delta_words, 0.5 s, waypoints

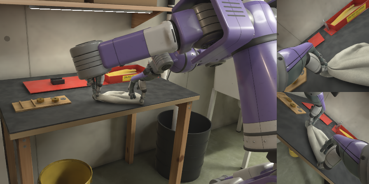R 21 405 1048, -2 100 2, -69 -3 73, 36, tips 15 21 124, 24 72 125, 6 72 125, -10 40 66. L -161 397 1068, -2 100 5, 51 5 -86, 0, tips 15 -34 125, 22 -46 124, 8 -47 125, -10 -43 56. Base. Camera 433, 2 34 94, 100 -7 0

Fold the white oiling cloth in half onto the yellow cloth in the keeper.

R down 14 tipaway 0 open 1t500500500i500500500m500500500r500500500 L right 0t503476491i498508496m497510494r500501501
